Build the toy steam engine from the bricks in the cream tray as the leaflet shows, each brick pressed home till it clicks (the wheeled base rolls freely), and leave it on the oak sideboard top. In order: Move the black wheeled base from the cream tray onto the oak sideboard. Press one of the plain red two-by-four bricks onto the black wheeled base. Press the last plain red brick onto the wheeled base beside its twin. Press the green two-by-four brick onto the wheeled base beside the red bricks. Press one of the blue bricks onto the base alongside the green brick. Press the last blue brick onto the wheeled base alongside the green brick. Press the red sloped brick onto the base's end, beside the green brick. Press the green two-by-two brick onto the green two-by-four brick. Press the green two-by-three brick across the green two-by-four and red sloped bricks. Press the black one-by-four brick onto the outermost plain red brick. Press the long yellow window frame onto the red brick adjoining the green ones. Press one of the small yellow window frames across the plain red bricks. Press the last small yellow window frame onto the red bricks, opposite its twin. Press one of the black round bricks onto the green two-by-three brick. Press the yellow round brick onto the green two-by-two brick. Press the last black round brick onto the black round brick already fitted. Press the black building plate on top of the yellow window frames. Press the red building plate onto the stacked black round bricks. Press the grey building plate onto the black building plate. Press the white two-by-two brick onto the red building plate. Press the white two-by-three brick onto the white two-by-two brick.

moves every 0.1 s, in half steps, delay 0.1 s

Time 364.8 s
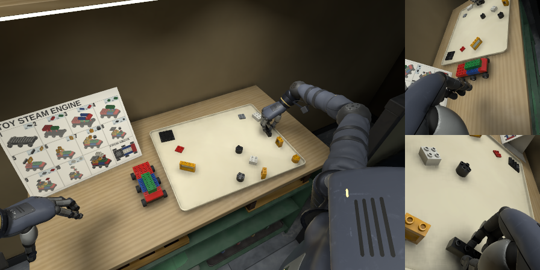C545 R581696461500600500403500476001t515536624i516561625m507543572r490540563l479539557e622624399 L419639311500600500447500415096t515512623i521394624m504394625r487393622l472396602e446625237

R472486487500508500500m500500497r500500497l500500498
R444474475500516500500m500500497r500500497l500500498
R416470460500524500500
R395472451500530500500t502517494m500500497r500501497l500501498
R382476446500532500500
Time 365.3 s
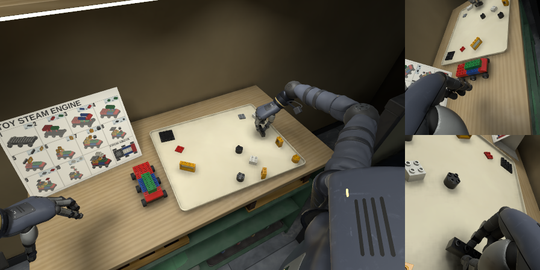C545 R566691455501600500401501490001t515536624i516561625m507543567r491540559l479539554e628621395 L419639311500600500447500415096t515512623i521394624m504394625r487393622l472396602e446625237

R380480446500532502500m500500497l500501498
R382482446500532502500r499501499
R384482446500534502500
R382484446500534500500m500501499r499501499l500501499
R382486446498534500500
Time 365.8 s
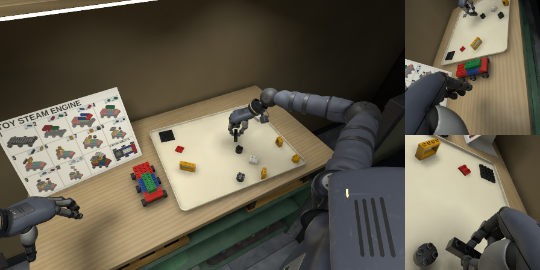C545 R534686440501600500402501520001t515536624i516561625m507543564r490541557l479541551e623621398 L419639311500600500447500415096t515512623i521394624m504394625r487393622l472396602e446625237

R382486446500534502500
R383486448500534502500m500501499r500502499
R383486448500534500500
R383488448500534500500e393528531
R380490446500534500500e380522525
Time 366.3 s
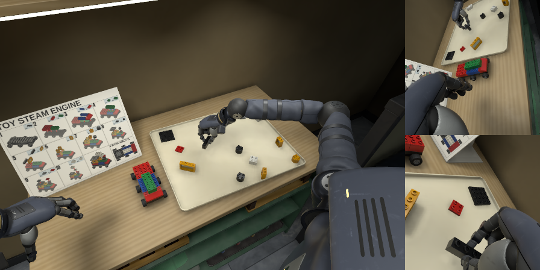C545 R502682426500600499413501549002t515536624i516561625m507545563r490543555l478541551e600629407 L419639311500600500447500415096t515512623i521394624m504394625r487393622l472396602e446625237

R380490446502534500500e373520516
R382492446502534500500
R382492446500534502500
R382494446500532500500
R384496446502532500500
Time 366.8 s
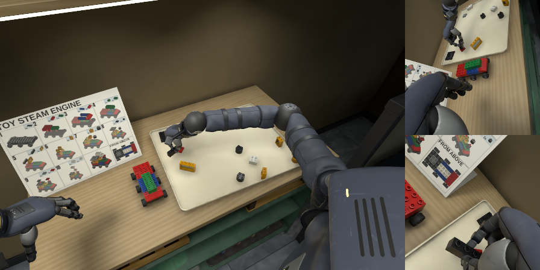C545 R469680411500600499433501574002t515536624i516561625m507545563r490543555l478541551e562634407 L419639311500600500447500415096t515512623i521394624m504394625r487393622l472396602e446625237

R393500449502530500500e369500454
R406506455500526500500
R434508470500518502500
R462512483502512502500
R485508494
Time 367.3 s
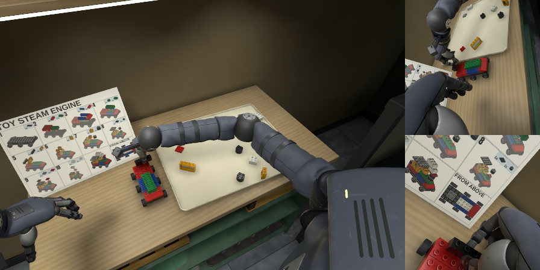C545 R445681400500600500451500587002t515536624i516561625m507545563r490543555l478541551e536635395 L419639311500600500447500415096t515512623i521394624m504394625r487393622l472396602e446625237

hold
R500500500
hold
hold
R502504498504504503500
R504510498509506505500
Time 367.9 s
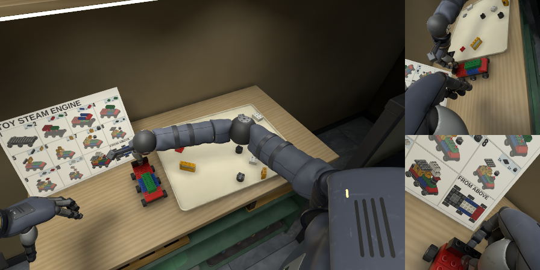C545 R443682400500600501453499588002t515536624i516561625m507545563r490543555l478541551e535636395 L419639311500600500447500415096t515512623i521394624m504394625r487393622l472396602e446625237

R504510498506504503500
R502506500
R500504500
R498504498
hold
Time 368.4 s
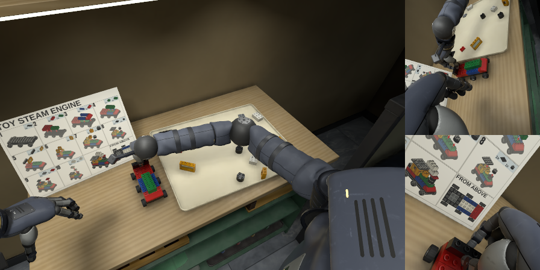C545 R444684400498600505455495589002t515536624i516561625m507545563r490543555l478541551e535637395 L419639311500600500447500415096t515512623i521394624m504394625r487393622l472396602e446625237

R500504500t503517495
hold
hold
hold
hold
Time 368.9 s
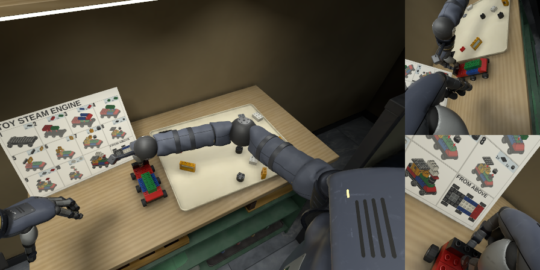C545 R444684400497600505455495589002t515536624i516561625m507545563r490543555l478541551e535637395 L419639311500600500447500415096t515512623i521394624m504394625r487393622l472396602e446625237

R500510500
R502516500t504525489i504476489
R502520500t505527488i505474488
R502520502t505527487i505474488
R502520502500500498500
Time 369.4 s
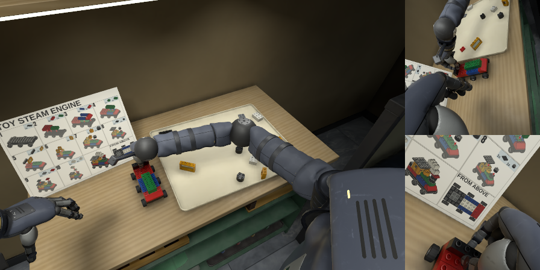C545 R444685400497600505455494589001t515537624i515561625m507545563r490543555l478541551e535638395 L419639311500600500447500415096t515512623i521394624m504394625r487393622l472396602e446625237

hold
hold
Rt504526489
R500516502t503520492i503479492
R500508500t501507498i501493498
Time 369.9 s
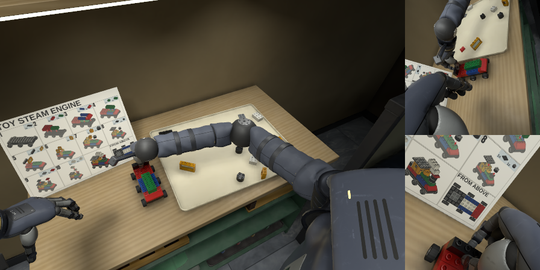C545 R444685400497600505455494589001t515537623i515561625m507545563r490543555l478541551e535638395 L419639311500600500447500415096t515512623i521394624m504394625r487393622l472396602e446625237

R500500500t500499500i500501500
R500498500t500498500i500502500
R500496502t500497500i500502500
R500482500t500496500i500503500
R502470502t501485500i500513500m500499505r500498504l500499504
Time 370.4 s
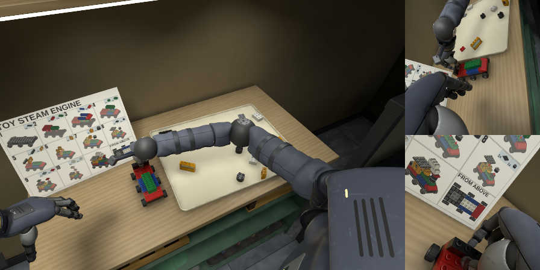C545 R444684400498600505455495589006t515534624i515564625m507545563r490543555l478541551e535637395 L419639311500600500447500415096t515512623i521394624m504394625r487393622l472396602e446625237

R510466503500492500500t500478500i500520500m499499506r500499503l500499503
R521472503500484500500t500473500i500525500m499500506r500498506l501498505
R531480504498478500500t500477500i500521500m500500506l500499503e544484529
R537490507498472498500t500485500i500511500m500499505r500500502l500500503
R539496507498470498500i500504500m500499504r500500502l500500503
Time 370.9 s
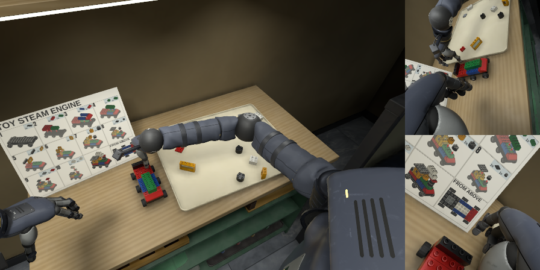C545 R449677400497600504444495583053t515502624i515595625m506544571r490541562l478539556e544634400 L419639311500600500447500415096t515512623i521394624m504394625r487393622l472396602e446625237

R539500505498470498500r500500502l501500502
R537500507498470498500
R537500507498472498500r500500502l501500501
R539500507498472498500
R539502507498470498500r500500502
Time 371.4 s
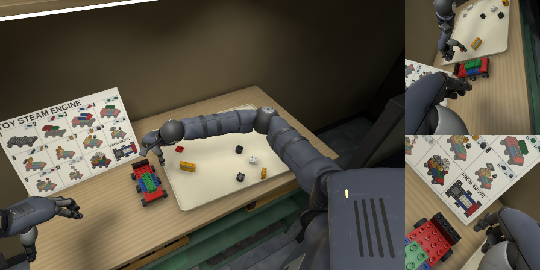C545 R459677402498600502423497564058t515497624i515597625m506543574r490541565l479539559e559633406 L419639311500600500447500415096t515512623i521394624m504394625r487393622l472396602e446625237

R539504507498470498500
R537506505498470498500
R537506505498472498500
R537508507498472500500
R535512508500474500500
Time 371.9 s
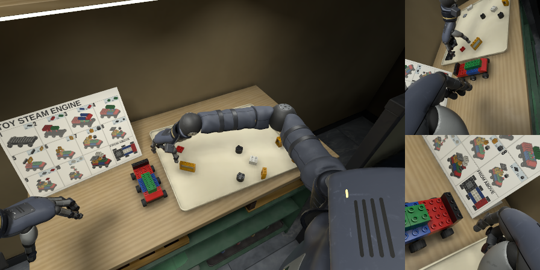C545 R470678404499600500408499540058t515497624i515597625m506543574r490541566l479539559e574633409 L419639311500600500447500415096t515512623i521394624m504394625r487393622l472396602e446625237

R529514504500478498500
R518514502498484498500
R510514501
R504508501500498500500
hold
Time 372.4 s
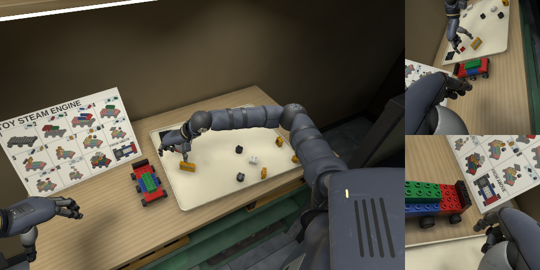C545 R475682405500600499403500526058t515497624i515597625m506543574r490541566l479539559e579634409 L419639311500600500447500415096t515512623i521394624m504394625r487393622l472396602e446625237

hold
R516496498
R534494498500498500500
R550494498e548484500
R558498499500498498500
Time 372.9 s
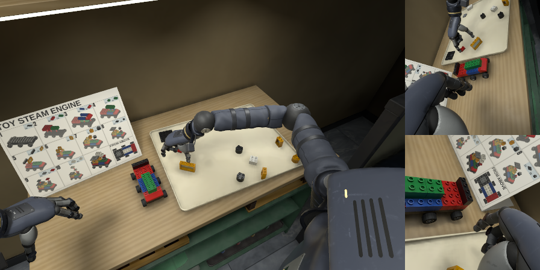C545 R480681405500600500403500525058t515497624i515597625m506543574r490541566l479539559e586632409 L419639311500600500447500415096t515512623i521394624m504394625r487393622l472396602e446625237

R544502499
R524506497
R508504499
hold
R502500500
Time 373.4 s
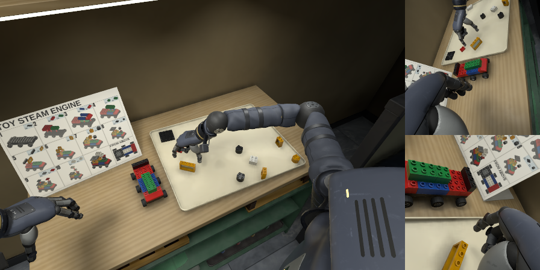C545 R488682404500600500403500524058t515497624i515597625m506543574r490541566l479539559e592631408 L419639311500600500447500415096t515512623i521394624m504394625r487393622l472396602e446625237

hold
R500504500t500506500i500496500
R500520502i500495500
R500538502t500506500i500495500
R500540502t500506500i500495500
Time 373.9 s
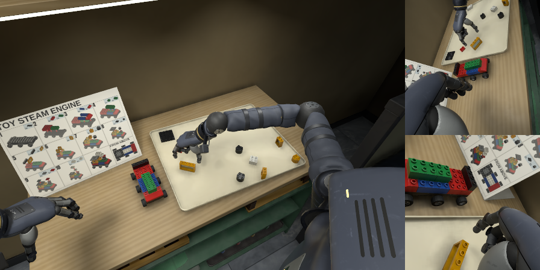C545 R489685404501600500403501525050t515503624i515592625m506543574r490541566l479539559e592632408 L419639311500600500447500415096t515512623i521394624m504394625r487393622l472396602e446625237

R500532502t500506500i500495500
R502522500t500506500i500495500
R502516498t500505500i500495500
Rt500505500i500495500
hold
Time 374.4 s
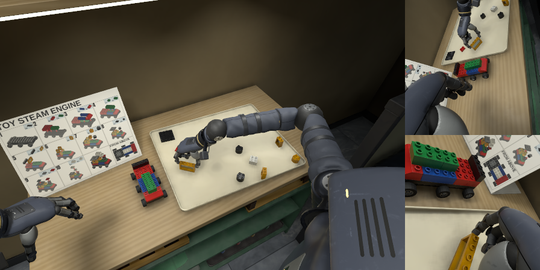C545 R489692405501600500403501524040t515510624i515586625m506543574r490541566l479539559e591633408 L419639311500600500447500415096t515512623i521394624m504394625r487393622l472396602e446625237

Rt501514499i501486499m500500498r500500498l500500498
Rt502523497i502476497m500500497r500500497
Rt502526496i502473496m500500497r500500497l501500497
Rt502527496i503472496m500500497r500500497
R498496500t502527495m500500497r500500497l501500498
R494472499500498500500i502473496m500500497r500500497l500500498
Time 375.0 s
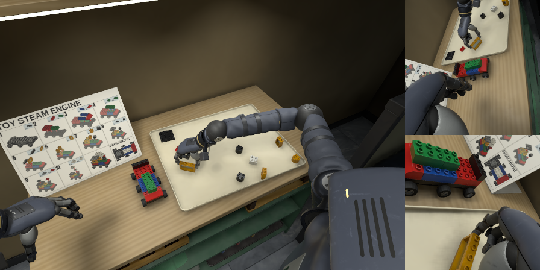C545 R489692405501600500403501525037t515511624i516584625m506543570r490541562l479539556e591633408 L419639311500600500447500415096t515512623i521394624m504394625r487393622l472396602e446625237

R485444494500492502500t502528495m500500497r500500497l500500498
R464428484500480500500
R440424475500468500500m500500497r500501497l500501498
R422438469500458500500e422488504
R413456468500454500500e405494498
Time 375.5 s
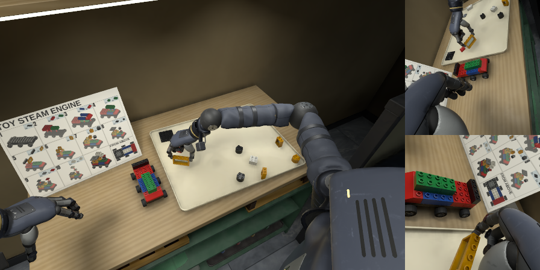C545 R479676401500600500400500506037t515512624i515584625m506543565r490541558l479540553e580631409 L419639311500600500447500415096t515512623i521394624m504394625r487393622l472396602e446625237

R409472467500452500500m500501498r499501499l500501499e400502490
R411484463500450502500
R417494466500454502500
R428504471500460500500m500501499r500501499l500501499
R447512480500472500500
